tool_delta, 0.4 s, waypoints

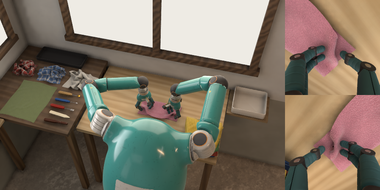R 152 1623 1271, -3 100 5, -52 -6 85, 35, tips 0 -26 146, 12 25 147, -12 25 146. L -19 1622 1325, 5 100 3, -92 6 -39, 34, tips 0 26 145, 12 -25 147, -12 -25 147. Base. Camera 2407, -2 75 66, 100 2 0

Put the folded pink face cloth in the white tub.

R500495500500500500512t500494500i500506500m500506500 L500506500499500500512t500506500i500494500m500494500 B500500500
